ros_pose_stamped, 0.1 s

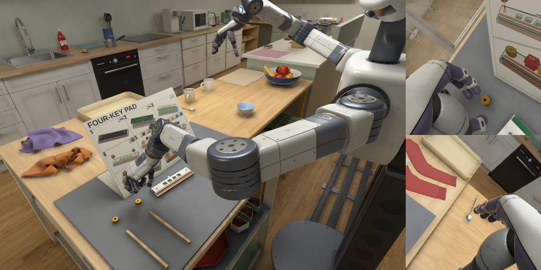R 615 -108 401, 0 0 -100, 100 0 0, 96, tips 15 -12 123, 21 106 124, 4 106 125, -13 107 122, -28 104 102. L 601 479 78, 0 -1 -100, -52 -86 1, 32, tips 15 -24 124, 23 -70 125, 6 -71 125, -10 -40 67, -21 -39 60. Base. Camera 99 828 633, 49 -70 -53, -83 -56 -3
right_pose: {position: {x: 0.6155, y: -0.1080, z: 0.4015}, orientation: {x: 0.707, y: 0.707, z: 0.000, w: 0.000}}
right_gripper: {position: 0.0960}
right_thumb: {thumb_x: 0.0150, thumb_y: -0.0120, thumb_z: 0.1231}
right_index: {index_x: 0.0211, index_y: 0.1056, index_z: 0.1242}
right_middle: {middle_x: 0.0039, middle_y: 0.1063, middle_z: 0.1253}
right_ring: {ring_x: -0.0125, ring_y: 0.1067, ring_z: 0.1216}
right_little: {little_x: -0.0282, little_y: 0.1043, little_z: 0.1022}
left_pose: {position: {x: 0.6008, y: 0.4789, z: 0.0781}, orientation: {x: 0.963, y: -0.268, z: 0.000, w: 0.004}}
left_gripper: {position: 0.0319}
left_thumb: {thumb_x: 0.0153, thumb_y: -0.0236, thumb_z: 0.1239}
left_index: {index_x: 0.0234, index_y: -0.0702, index_z: 0.1253}
left_middle: {middle_x: 0.0064, middle_y: -0.0708, middle_z: 0.1254}
left_ring: {ring_x: -0.0097, ring_y: -0.0402, ring_z: 0.0666}
left_little: {little_x: -0.0214, little_y: -0.0392, little_z: 0.0600}
base: {forward: 0.0000, left: 0.0000, turn_left: 0.000}

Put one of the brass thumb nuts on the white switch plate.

right_pose: {position: {x: 0.6155, y: -0.1079, z: 0.4016}, orientation: {x: 0.707, y: 0.707, z: 0.000, w: 0.000}}
left_pose: {position: {x: 0.6035, y: 0.4939, z: 0.0704}, orientation: {x: 0.982, y: -0.191, z: -0.001, w: 0.000}}
left_gripper: {position: 0.0322}
left_thumb: {thumb_x: 0.0154, thumb_y: -0.0235, thumb_z: 0.1239}
left_index: {index_x: 0.0234, index_y: -0.0708, index_z: 0.1252}
left_middle: {middle_x: 0.0064, middle_y: -0.0711, middle_z: 0.1259}
left_little: {little_x: -0.0209, little_y: -0.0391, little_z: 0.0595}
